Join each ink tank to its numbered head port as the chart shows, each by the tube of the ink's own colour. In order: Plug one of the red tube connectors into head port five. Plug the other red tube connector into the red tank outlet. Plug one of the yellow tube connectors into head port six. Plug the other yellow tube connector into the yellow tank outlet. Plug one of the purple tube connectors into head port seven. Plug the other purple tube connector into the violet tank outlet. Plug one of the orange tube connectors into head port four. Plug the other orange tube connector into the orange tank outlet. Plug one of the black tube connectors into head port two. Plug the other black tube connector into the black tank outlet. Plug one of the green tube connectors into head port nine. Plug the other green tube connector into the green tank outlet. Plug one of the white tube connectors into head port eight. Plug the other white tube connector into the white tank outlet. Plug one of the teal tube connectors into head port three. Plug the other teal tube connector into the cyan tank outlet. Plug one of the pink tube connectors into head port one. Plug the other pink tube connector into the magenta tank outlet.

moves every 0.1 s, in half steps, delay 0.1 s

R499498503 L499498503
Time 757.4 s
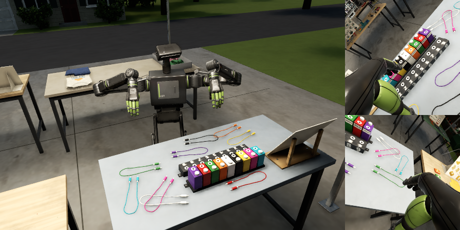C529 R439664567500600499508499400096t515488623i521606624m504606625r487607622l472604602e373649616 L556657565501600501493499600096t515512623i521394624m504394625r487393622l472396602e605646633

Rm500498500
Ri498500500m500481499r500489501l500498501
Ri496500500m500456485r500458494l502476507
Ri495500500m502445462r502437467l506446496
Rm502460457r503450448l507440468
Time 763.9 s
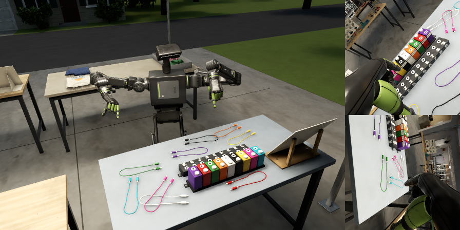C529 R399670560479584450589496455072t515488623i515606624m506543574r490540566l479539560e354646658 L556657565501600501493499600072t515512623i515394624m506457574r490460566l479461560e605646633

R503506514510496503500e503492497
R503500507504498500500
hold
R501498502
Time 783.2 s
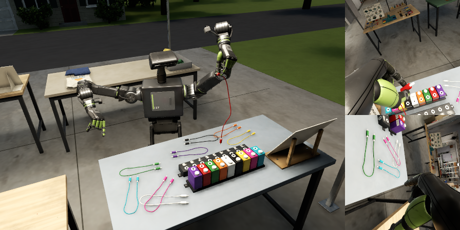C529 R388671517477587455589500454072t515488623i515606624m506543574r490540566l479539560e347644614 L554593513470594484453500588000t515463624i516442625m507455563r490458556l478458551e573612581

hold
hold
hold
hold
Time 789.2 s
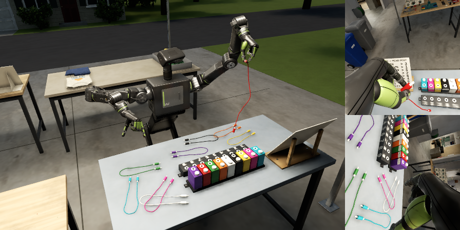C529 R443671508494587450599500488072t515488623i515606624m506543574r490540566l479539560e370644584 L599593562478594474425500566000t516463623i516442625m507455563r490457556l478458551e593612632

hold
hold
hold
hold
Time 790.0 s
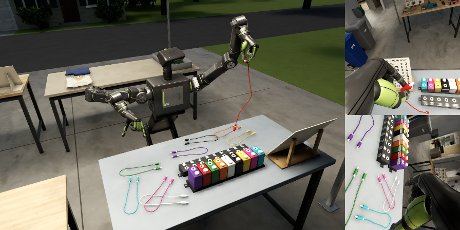C529 R443671508494587450599500488072t515488623i515606624m506543574r490540566l479539560e370644584 L599593562478594474425500566000t515463624i516442625m507455563r490457556l478458551e593612632

hold
hold
hold
hold
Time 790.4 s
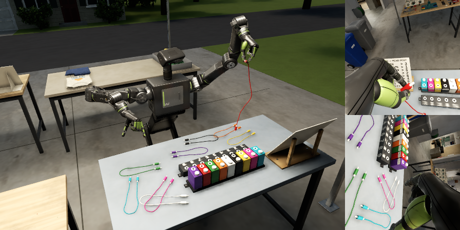C529 R443671508494587450599500488072t515488623i515606624m506543574r490540566l479539560e370644584 L599593562478594474425500566000t515463624i516441625m507455563r490457556l478458551e593612632

hold
hold
hold
hold
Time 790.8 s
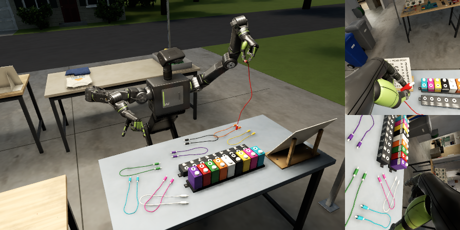C529 R443671508494587450599500488072t515488623i515606624m506543574r490540566l479539560e370644584 L599593562478594474425500566000t515463624i516441625m507455563r490457556l478458551e593612632

hold
hold
hold
hold
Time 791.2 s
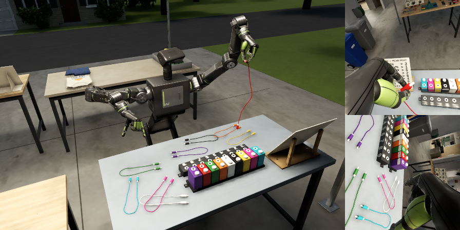C529 R443671508494587450599500488072t515488623i515606624m506543574r490540566l479539560e370644584 L599593562478594474425500566000t515463624i516441625m507455563r490457556l478458551e593612632

hold
hold
hold
hold
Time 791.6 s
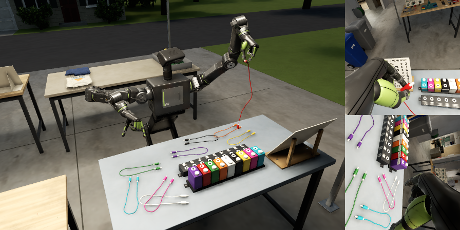C529 R443671508494587450599500488072t515488623i515606624m506543574r490540566l479539560e370644584 L599593562478594474425500566000t515463624i516441625m507455563r490457556l478458551e593612632

hold
hold
hold
hold
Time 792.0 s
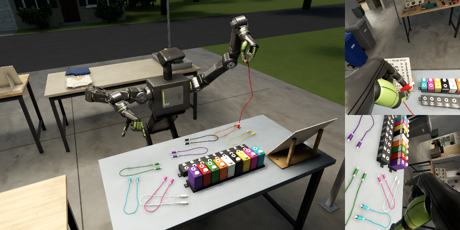C529 R443671508494587450599500488072t515488623i515606624m506543574r490540566l479539560e370644584 L599593562478594474425500566000t515463624i516441625m507455563r490457556l478458551e593612632

hold
hold
hold
hold
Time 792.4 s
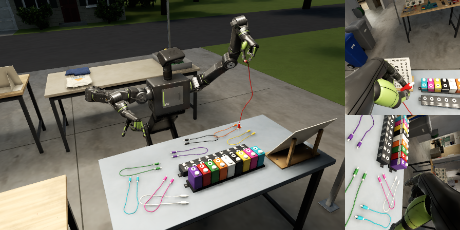C529 R443671508494587450599500488072t515488623i515606624m506543574r490540566l479539560e370644584 L599593562478594474425500566000t515463624i516441625m507455563r490457556l478458551e593612632

hold
hold
hold
hold
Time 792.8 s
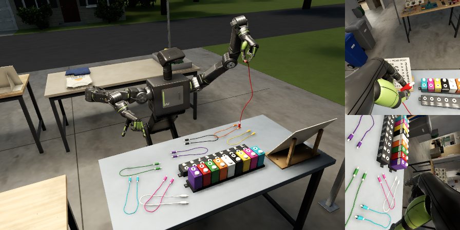C529 R443671508494587450599500488072t515488623i515606624m506543574r490540566l479539560e370644584 L599593562478594474425500566000t515463624i516441625m507455563r490457556l478458551e593612632

hold
hold
hold
hold
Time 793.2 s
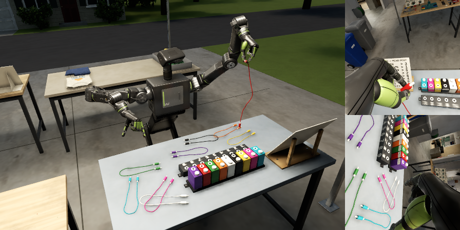C529 R443671508494587450599500488072t515488623i515606624m506543574r490540566l479539560e370644584 L599593562478594474425500566000t515463624i516441625m507455563r490457556l478458551e593612632

hold
hold
hold
hold
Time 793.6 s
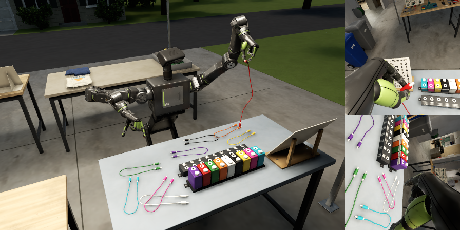C529 R443671508494587450599500488072t515488623i515606624m506543574r490540566l479539560e370644584 L599593562478594474425500566000t515463624i516441625m507455563r490457556l478458551e593612632

hold
hold
hold
hold
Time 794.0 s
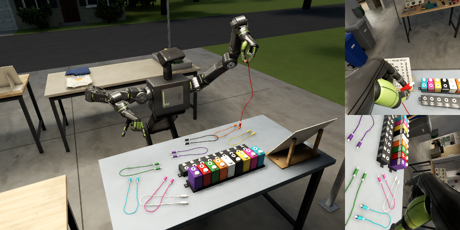C529 R443671508494587450599500488072t515488623i515606624m506543574r490540566l479539560e370644584 L599593562478594474425500566000t515463624i516441625m507455563r490457556l478458551e593612632

hold
hold
hold
hold
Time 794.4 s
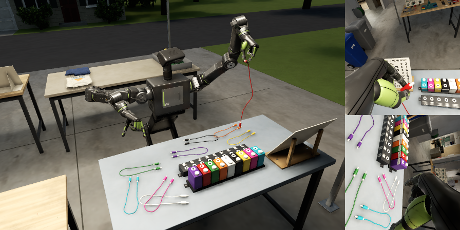C529 R443671508494587450599500488072t515488623i515606624m506543574r490540566l479539560e370644584 L599593562478594474425500566000t515463624i516441625m507455563r490457556l478458551e593612632

hold
L517514504505506496500
L532532505509514490500
L548546503512522487500
L557556504513526484500
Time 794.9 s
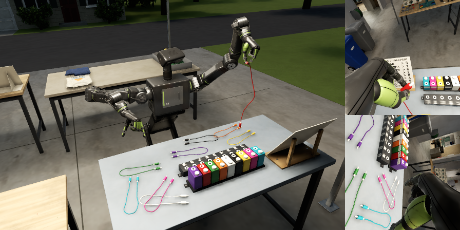C529 R443671508494587450599500488072t515488623i515606624m506543574r490540566l479539560e370644584 L603597562480596479428500570000t515463624i516441625m507455563r490457556l478458551e596614632

L555562505514528482500
L546568502514526482500
L519578495513524482500
L493588488509520484500e541556517
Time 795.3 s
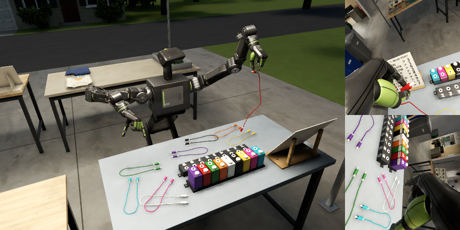C529 R443671508494587450599500488072t515488623i515606624m506543574r490540566l479539560e370644584 L614611563489599493444500583000t515463624i516441625m507455563r490457556l478458551e602623633

L463584482506514487500e532550518
L443578479503508492500
L431572477502506495500
L429568476503504497500
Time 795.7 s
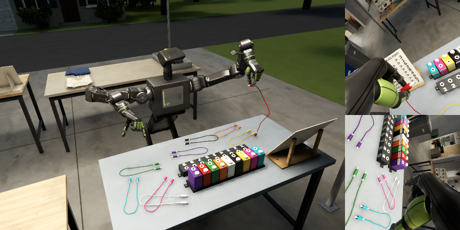C529 R443671508494587450599500488072t515488623i515606624m506543574r490540566l479539560e370644584 L608630559499600499454500589000t515463624i516441625m507455563r490457556l478458551e610634636

L429570476503504497500
L431570475501504497500
L431570475501502497500
L431570475502502495500
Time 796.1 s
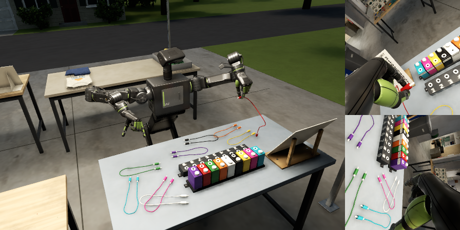C529 R443671507494587450599500488072t515488623i515606624m506543574r490540566l479539560e370644584 L593646553502600501457500590000t515463624i516441625m507455563r490457556l478458551e611640632

L429570476502504495500e491514469
L429570476503504497500
L431570477501504497500
L431570475501504497500
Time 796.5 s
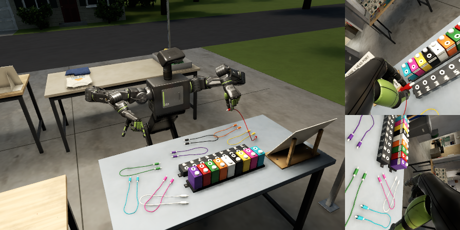C529 R443671507494587450599500488072t515488623i515606624m506543574r490540566l479539560e370644584 L577662547506600502459500591000t515463624i516441625m507455563r490457556l478458551e609644625

L431568475
L429568476
L429568476499500498500
L429568476e464516450
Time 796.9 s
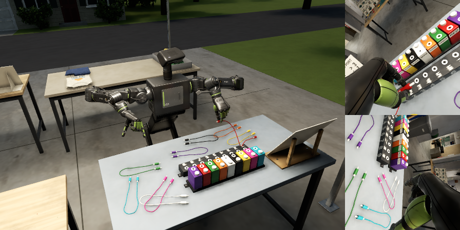C529 R443671507494587450599500488072t515488623i515606624m506543574r490540566l479539560e370644584 L562678542507600503461500592000t515463624i516441625m507455563r490457556l478458551e604649614

L429566476
L429566476
L429566476500500500500
L428566474
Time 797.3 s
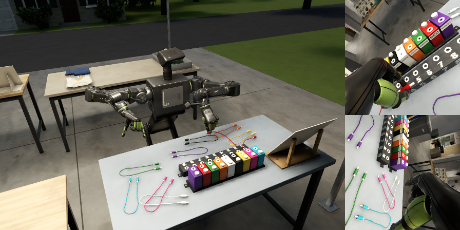C529 R443671507494587450599500488072t515488623i515606624m506543574r490540566l479539560e370644584 L544695535508600503461500592000t515463624i516441625m507455563r490457556l478458551e592655600

L428566474
L428566474
L428566474e435532458
L431564477e435530465
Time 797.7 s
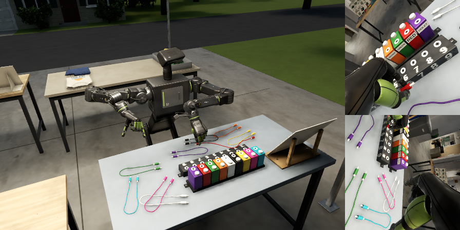C529 R443671507494587450599500488072t515488623i515606624m506543574r490540566l479539560e370644584 L529708529508600504461500592000t515463624i516441625m507455563r490457556l478458551e582661592

L446562482e445534474
L464558490e462534484
L483544494e475524490
L496536500
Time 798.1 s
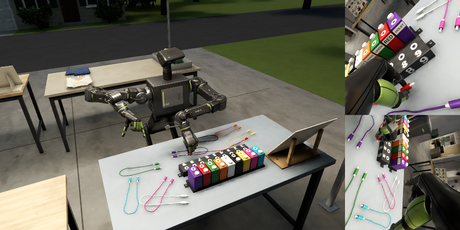C529 R443671507494587450599500488072t515488623i515606624m506543574r490540566l479539560e370644584 L517722525508600504461500592000t515463624i516441625m507455563r490457556l478458551e571668586

L501530504
L501526504
L503514501
L501504502
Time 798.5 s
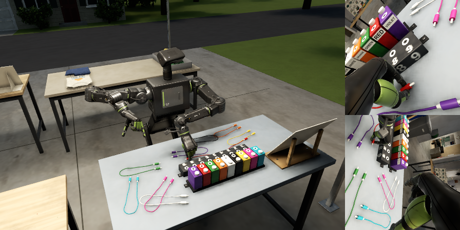C529 R443671508494586450599500488072t515488623i515606624m506543574r490540566l479539560e370644584 L516729525508600503461500592000t515463624i516441625m507455563r490457556l478458551e570672586

hold
hold
hold
hold
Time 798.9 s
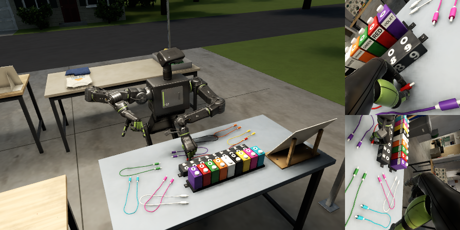C529 R443671507494587450599500488072t515488623i515606624m506543574r490540566l479539560e370644584 L516730525508600503461500592000t515463624i516441625m507455563r490457556l478458551e570673586

hold
L503496503
hold
hold
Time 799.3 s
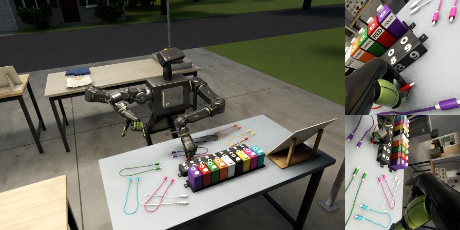C529 R443671507494587450599500488072t515488623i515606624m506543574r490540566l479539560e370644584 L516730525508600503461500592000t515463624i516441625m507455563r490457556l478458551e570673586

hold
Lt500493498i501507498
Lt501500500i500501500
Lt500502500i500498500
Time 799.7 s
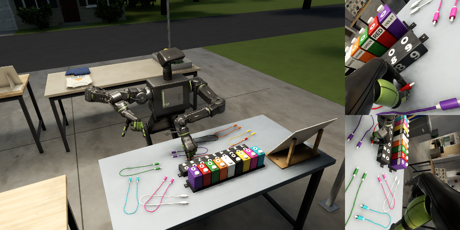C529 R443671507494587450599500488072t515488623i515606624m506543574r490540566l479539560e370644584 L516730525508600503461500592000t515463624i516441625m507455563r490457556l478458551e570673586

Lt500504500i500496500
Lt500507500i500494500m500500502r500501502l500501501
Lt500507500m500499504r500502506l501503503
Li499497500m500501504r500501504l500501504
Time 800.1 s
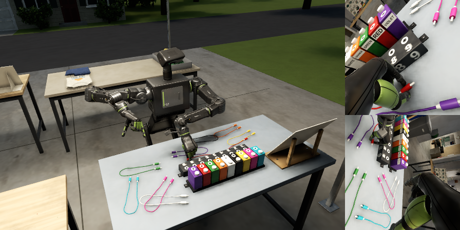C529 R443671507494587450599500488072t515488623i515606624m506543574r490540566l479539560e370644584 L517730525508600503461500592007t515468624i516437625m507455563r490458556l478458551e570673586

Lm500502507r500501503l500501503
Lm500501506r500501505l501501505
Lm500499504
Lm500500502r500500504l501500504
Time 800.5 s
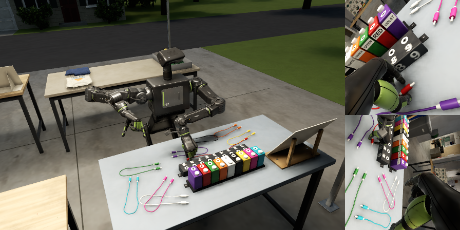C529 R443671507494587450599500488072t515488623i515606624m506543574r490540566l479539560e370644584 L516730525508600503461500592012t515473624i515434625m507457571r490460562l478461556e570673586

Lm499500502
L501486504
L501464504m500500502
L506446504500502500500
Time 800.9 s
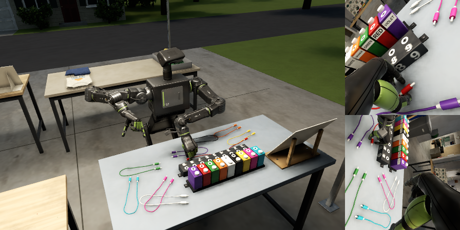C529 R443671507494587450599500488072t515488623i515606624m506543574r490540566l479539560e370644584 L517729525508600503461500592013t515473624i515434625m506456573r490460566l479461560e570672586

L513436506501508497500m500500501e511458502
L527438509502516495500
L545454513503524490500
L559466516504530488500
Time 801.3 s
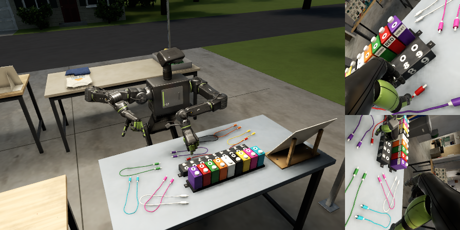C529 R443671507494587450599500488072t515488623i515606624m506543574r490540566l479539560e370644584 L519717526510599503467500594013t515473624i515434625m506456574r490460566l479461560e574665587

L562472517504532488500
L559470516501534487500
L559472516501534487500
L560470518500532487500
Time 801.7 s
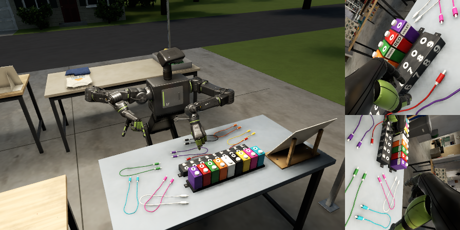C529 R443671508494587450599500488072t515488623i515606624m506543574r490540566l479539560e370644584 L533711529520598502490500600013t515473624i515434625m506456574r490460566l479461560e586660595

L560472518500532487500e549478546
L563472519500532487500
L563472519498532488500
L560472518498532488500
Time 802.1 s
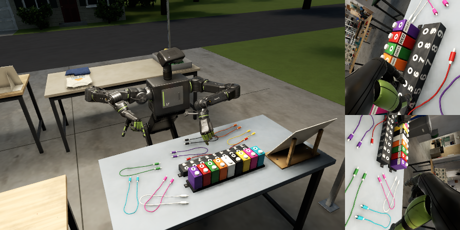C529 R443671507494587450599500488072t515488623i515606624m506543574r490540566l479539560e370644584 L547705532530595495516500599013t515473624i515434625m506456574r490460566l479461560e598656605

L561470520497534486500
L563472519495534487500
L563472519494532489500
L563472519494532489500e536494568
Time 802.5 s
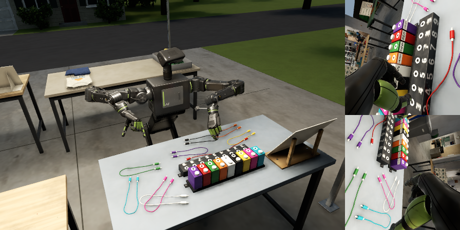C529 R443671507494587450599500488072t515488623i515606624m506543574r490540566l479539560e370644584 L560699535536592484540500592013t515473624i515434625m506456574r490460566l479461560e608655618

L563472519493534488500
L563472521493532488500
L565472520492532490500
L565472520492534490500
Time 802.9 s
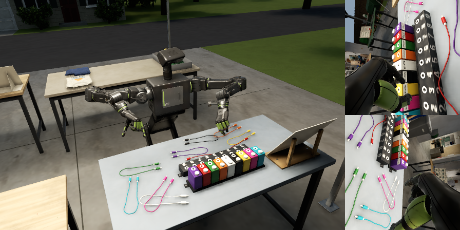C529 R443671507494587450599500488072t515488623i515606624m506543574r490540566l479539560e370644584 L574693538538588471561500579013t515473624i515434625m506456574r490460566l479461560e614654633

L565472520490534491500
L563472519490534491500
L563474519490532491500
L563474519488532492500
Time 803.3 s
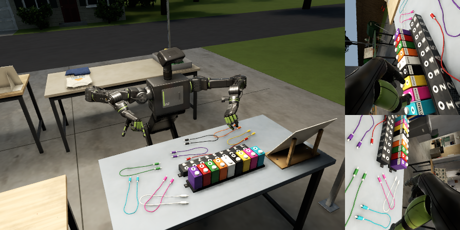C529 R443671508494587450599500488072t515488623i515606624m506543574r490540566l479539560e370644584 L588687541534583455579500561013t515473624i515434625m506456574r490460566l479461560e618657645

L565472520488534492500
L565474520489534493500
L567472518487534494500
L562474517487532494500e500500506
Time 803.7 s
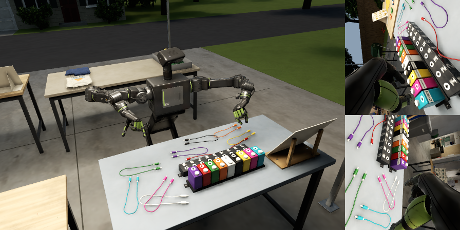C529 R443671508494587450599500488072t515488623i515606624m506543574r490540566l479539560e370644584 L601681545525577441592500540013t515473624i515434625m506456574r490460566l479461560e619660652

L556478517490528495500
L541482512492520497500
L517490506
L503496501499502498500
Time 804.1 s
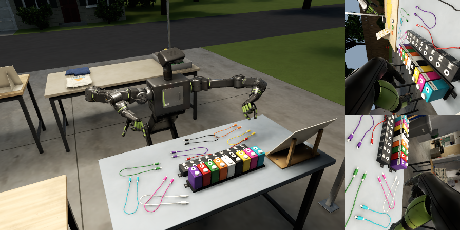C529 R443671508494586450599500488072t515488623i515606624m506543574r490540566l479539560e370644584 L613676547514571431598500520013t515473624i515434625m506456574r490460566l479461560e619661653

hold
hold
L499498503500500500500
R497500503502502499500
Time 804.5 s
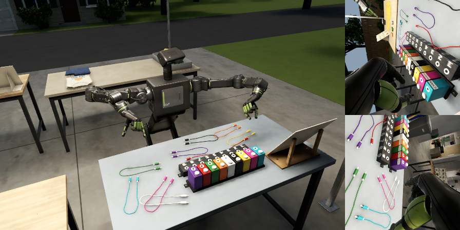C529 R443671508494586450599500488072t515488623i515606624m506543574r490540566l479539560e370644584 L613676547514571431598500519013t515473624i515434625m506456574r490460566l479461560e619661653

R494506502503504497500
R491510504506508493500
R489516504510510492500
R487522505514512491500e493524503
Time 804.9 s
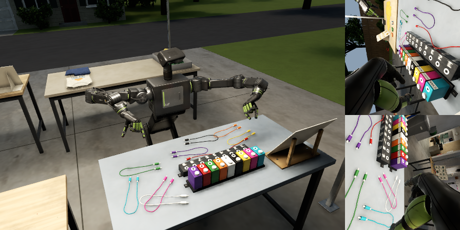C529 R442673508495588454599497484072t515488623i515606624m506543574r490540566l479539560e369647584 L613676547513571430598500519013t515473624i515434625m506456574r490460566l479461560e619661653

R487526505517516487500e494530500
R492532507520518486500e493540498
R499538509522518485500e494550496
R506542511524518484500
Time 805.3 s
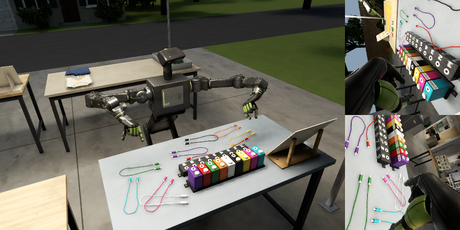C529 R440680509499594467595490471072t515488623i515606624m506543574r490540566l479539560e368654584 L613676547514571430598500519013t515473624i515434625m506456574r490460566l479461560e619660653

R518544513527516481500e503554486
R528546513530516482500e509562478
R542548516532514484500e518562470
R558542517533512485500e526560462
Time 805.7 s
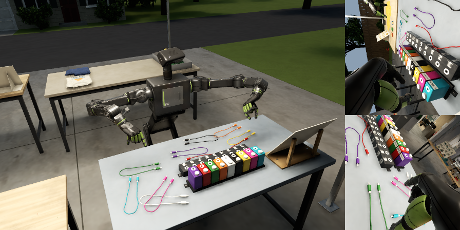C529 R445691512510599487589486457072t515488623i515606624m506543574r490540566l479539560e369667580 L613676547514571430598500519013t515473624i515434625m506456574r490460566l479461560e619660653

R570540521534510487500e536558454
R582534525533506490500e543548450
R594528529532504494500e550540445
R602520532530502499500e563530435
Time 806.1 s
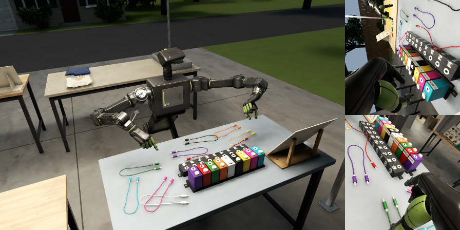C529 R461700517518598512585491448072t515488623i515606624m506543574r490540566l479539560e376679571 L613676547514571431598500519013t515473624i515434625m506456574r490460566l479461560e619660653

R606514537526500505500e571518433
R606508543521500511500e575504433
R603502547516498515500e580492435
R595500548512498519500e586478438
